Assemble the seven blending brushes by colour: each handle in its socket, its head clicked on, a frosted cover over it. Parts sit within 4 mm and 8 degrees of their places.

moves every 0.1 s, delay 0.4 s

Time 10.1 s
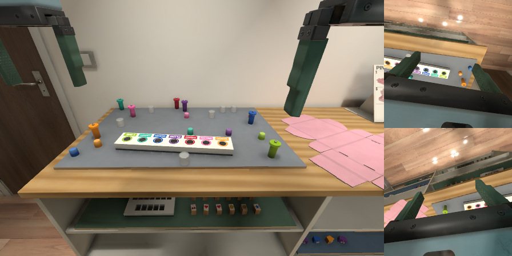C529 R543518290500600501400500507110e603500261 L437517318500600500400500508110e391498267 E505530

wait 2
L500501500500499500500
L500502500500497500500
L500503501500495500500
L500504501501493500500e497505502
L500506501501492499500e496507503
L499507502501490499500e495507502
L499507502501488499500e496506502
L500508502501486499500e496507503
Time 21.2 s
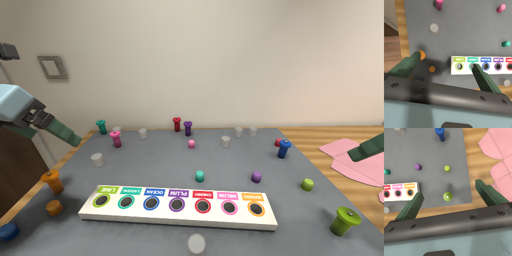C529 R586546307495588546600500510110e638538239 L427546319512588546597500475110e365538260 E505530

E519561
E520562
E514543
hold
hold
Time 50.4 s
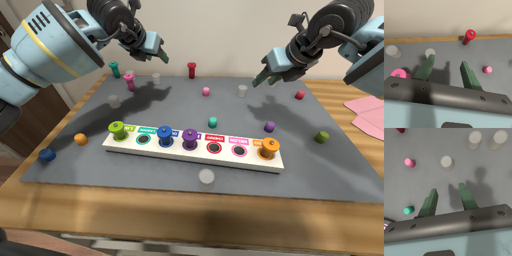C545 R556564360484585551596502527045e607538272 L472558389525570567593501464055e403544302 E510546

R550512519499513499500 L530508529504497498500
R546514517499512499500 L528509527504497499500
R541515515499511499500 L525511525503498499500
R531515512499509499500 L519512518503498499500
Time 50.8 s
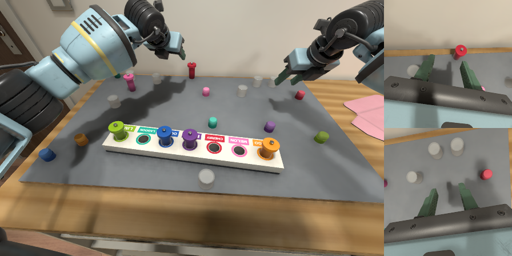C545 R581568370496586551600502505045e608539271 L487561404523566571595501469055e425543308 E510546

R518513507500506499500 L510511510
R506509503 L503507504
L499503501
hold
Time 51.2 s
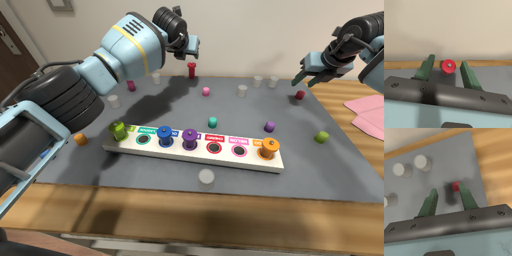C545 R598573376504587550599501490045e605539273 L497565413522563575596500471055e442542308 E510546

R500500500
hold
R501504500500501500500 L501504501
R501510499 L501510501500500499500
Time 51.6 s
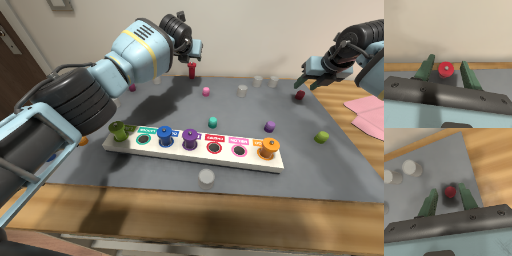C545 R601576377507586550599500487045e604541274 L498567415521562576596501473055e448543307 E510546

R501515499 L502515500
R501517500 L500517500
R500515500 L500515500
R500510500 L500511500
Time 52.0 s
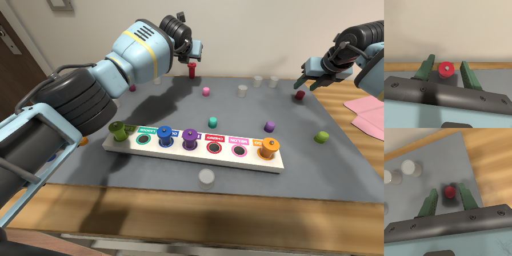C545 R601578377507586550599500486045e604542274 L499569415522562576596500472055e448543307 E510546

R499506500 L500506500
L500502500
hold
R500500500500500500460 L500500500500500500460
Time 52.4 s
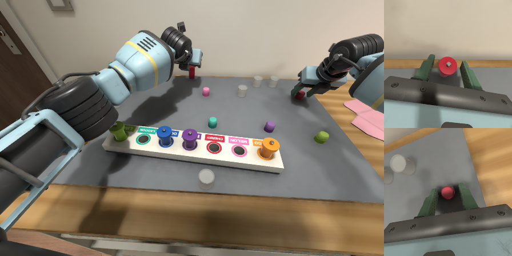C545 R601584377507586550599500486045e605544273 L499575415522562576596500473055e448546307 E510546

R500500500500500500460 L500500500500500500460
R500500500500500500460 L500500500500500500460
R500500500500500500472 L500500500500500500464
L500498500
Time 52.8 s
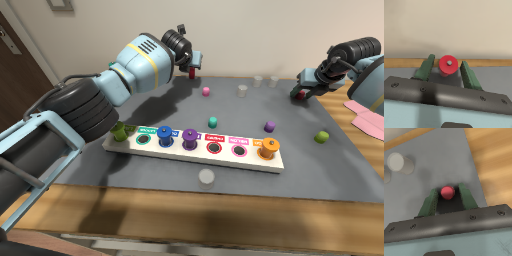C545 R601585377507586550599500486045e605545273 L499576415522562576596500473054e448547307 E510546

L500492497500502500500
L500485492500505500500
L499482482500508500500
L498483473500510500500
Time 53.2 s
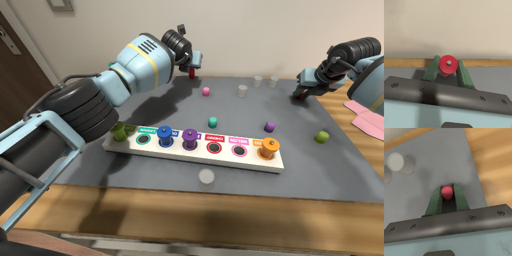C545 R601585377507586550599500486026e605545273 L499576415522562576596500473035e448547307 E510546

L497485466500511500500
L497486458500513500500
L496487450500515500500e451503494
L496488446499516500500e453501491
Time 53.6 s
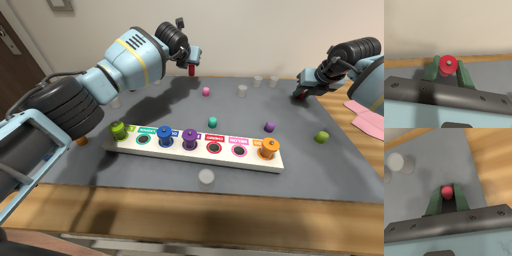C545 R601585377507586550599500486026e605545273 L498569408529561573593500463035e435548308 E510546

L496489445499516500500
L497491445499516500500
L496491445499516500500
L496492445500517500500
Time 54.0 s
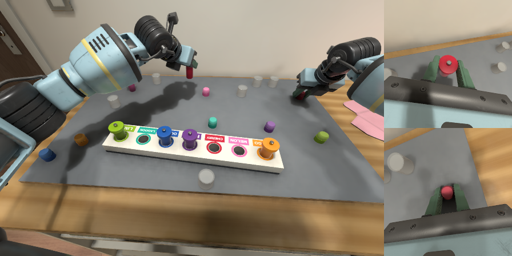C545 R601585377507586550599500486026e605545273 L497564391542561567585501447035e419549307 E510546

L496491445500517500500
L496492444499516500500e473497486
L496492444499516500500e475495486
L497493444499517500500e476497486
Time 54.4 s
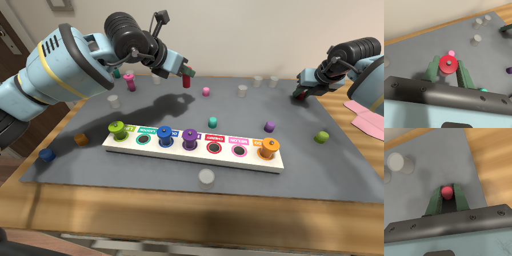C545 R601585377507586550599500486026e605545273 L495559367556561556570500429035e402550302 E510546

R500500500 L496493443499517500500
L496493444500516500500
L496494445500516500500
L497495449499515500500
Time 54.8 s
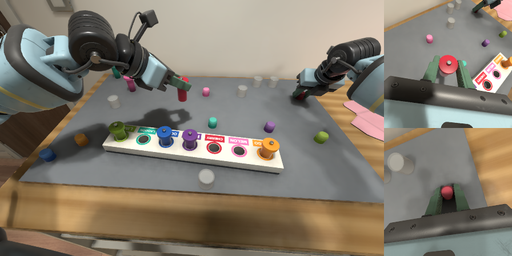C545 R601585377507586550599500486026e605545273 L494556340569561538548500412035e388549294 E510546

L497497456499513500500
L498501469500510500500
L499503482500506500500e494499495
L500502493
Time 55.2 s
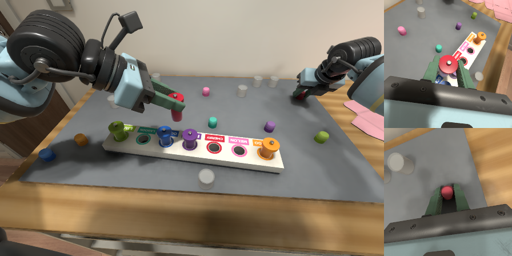C545 R601585377507586550599500486026e605545273 L492553319575561524530501405035e382549290 E510546

hold
L500500500
hold
L502500500
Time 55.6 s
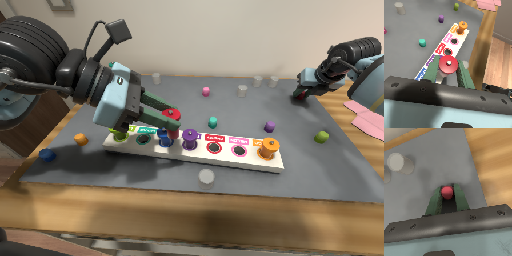C545 R601585377507586550599500486026e605545273 L491553307578561514518500402035e378549286 E510546

L510500502
L520500503
L530500505
L536500506
L539501505
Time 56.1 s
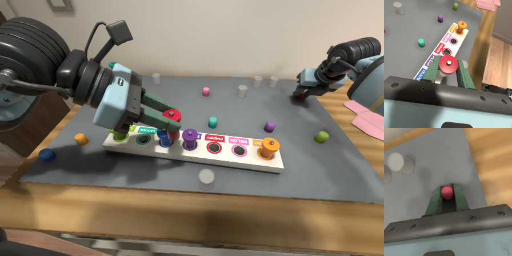C545 R601585377507586550599500486026e605545273 L493553307578561514518500402035e380549288 E510546

L536503505
L526506504e521500511
L514510502
L505516501
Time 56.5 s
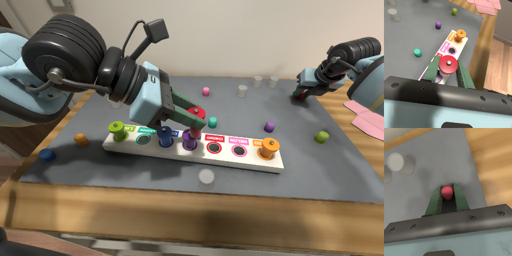C545 R601585377507586550599500486026e605545273 L505553309578562514518500402035e390549295 E510546

L501521500
L500523500
L500522500
L500517500
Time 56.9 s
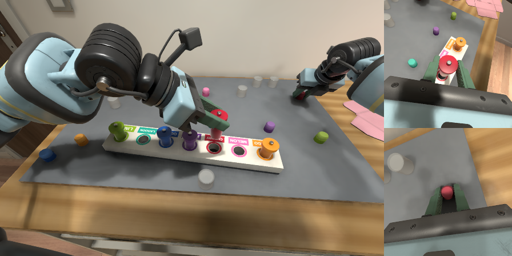C545 R601586377507586550599500486026e605545273 L515559311577562514518500402035e400551301 E510546

L500511500
L500510500
L500512500
L500512500
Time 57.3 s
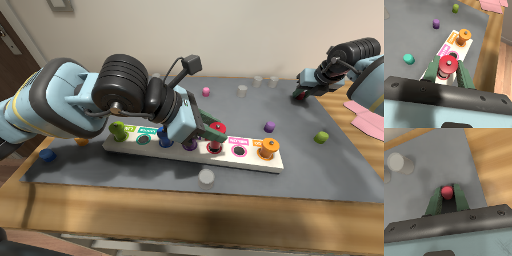C545 R601586377507586550599500486026e605545273 L515567311578561514518500402035e399556299 E510546

L500510500
L500508500
L500505500
hold
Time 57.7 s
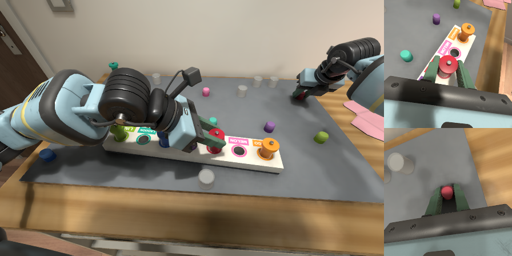C545 R601586377507586550599500486026e605545273 L515572311578561514518500402035e399559298 E510546

hold
L500502500499500500514
hold
hold
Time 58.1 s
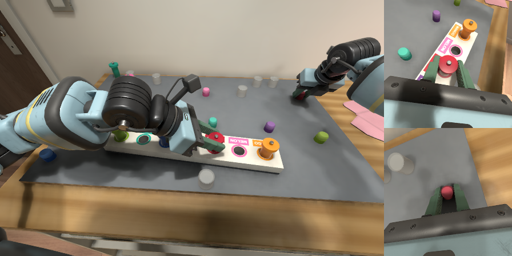C545 R601586377507586550599500486026e605545273 L515574311578561515518501402035e398561298 E510546

hold
R500498499 L500497500500500501500
R498492498500498500500 L499490501500498501500
R493485494500495500500 L496481503499496502500
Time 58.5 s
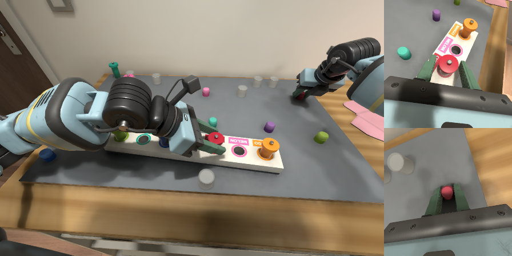C545 R601586377507586550599500486026e605545273 L515575311578561514518500402049e398561298 E510546

R482480485500492500500 L490469507497493503500e500475505
R472478477500489500500 L483463514496490505506
R467481472499488500500 L474467524496488506500
R464485470499488500500 L468476532496488505500
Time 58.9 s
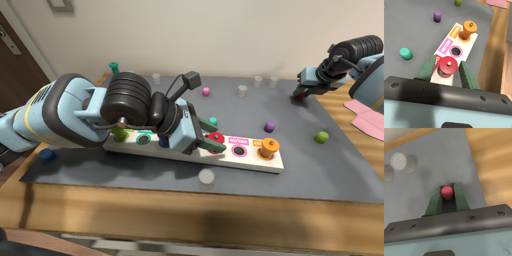C545 R600583376506586550599500488026e605545273 L515572311577562515520500402049e399560298 E510546

R462488470500487501500 L464485537495488505500
R462489469500487501500 L463492539495488506500
R463491468499487500500e510495490 L462496540496487506500
R462491469499487500500 L462500540496487506500
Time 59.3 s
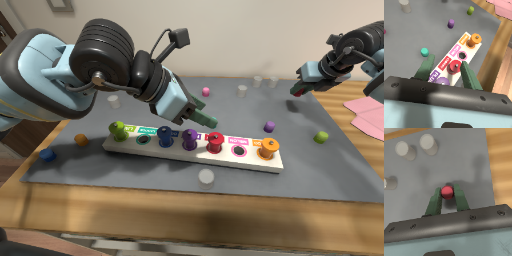C545 R588575366499587550600500504026e612542268 L506558319569568523535496406055e397549300 E510546

R461491469500487501500 L462502540496488506500
R462492469500488501500 L463503540496488506500
R462493468499488500500 L463504539496488506500
R462493468499487500500 L463505539496488505500e498493499
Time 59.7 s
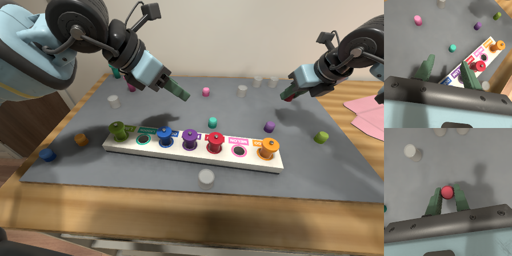C545 R572571352489587549597499523026e617541263 L490555336558576530552493415055e392544297 E510546

R461493468500487500500 L463506540496487505500e500492500
R462492469500487500500 L463507540496487506500
R462492469500487500500 L464508539496488506500
R462494468499487501500 L464509539496488506500
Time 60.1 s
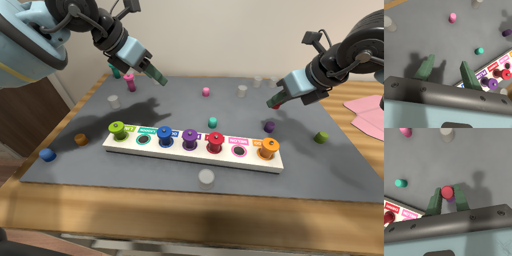C545 R553567337479587545590500543026e619540262 L472556355545583534568493427055e389541295 E510546

R462495468499488501500e491493508 L464510539496488506500
R463495469500488500500 L465511538497488506500
R465496471500489500500 L469514533497489505500
R470498475500490500500 L474516528497490505500
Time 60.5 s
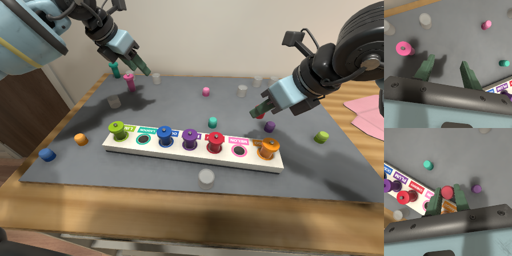C545 R538564325472587541582500557026e617539264 L457559370533588535580494440055e391539297 E510546

R480501483500493500500 L484515518498493504500
R489503491500496501500 L493512508500496502500
R496502496 L499506503
R499500499500499500500
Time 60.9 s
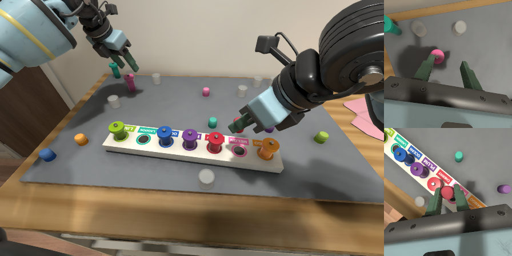C545 R523562312465587535571500570026e612537268 L443565385520592534589498454055e398537300 E510546

R500500500 L501500500
hold
R499500501 L500502500
R495500503 L500507500
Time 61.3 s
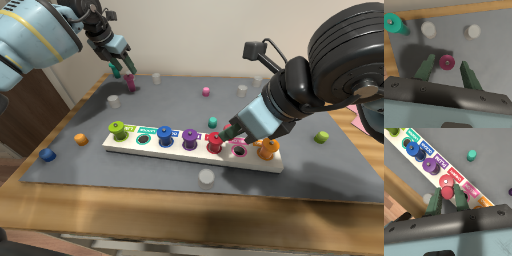C545 R519563308463586533567500574026e610537270 L440569389516593534591500459055e402538302 E510546

R491501506 L500513499499499501500
R489502508 L499516499
R489503507 L500516500500500500500
R492504505 L500512500
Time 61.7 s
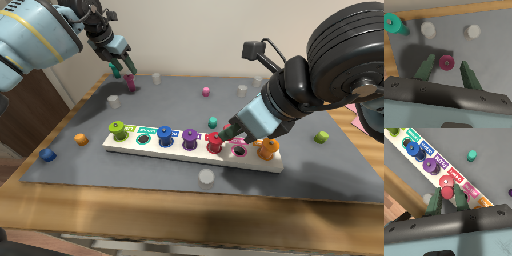C545 R518563308463587533567500574026e610537270 L440569389516593535591500459055e401538302 E510546

R495505503 L500508499500500500460
R498506501 L500503500500500500460
R500507500 L500501500500500500460
R500508500 L500500500500500500464
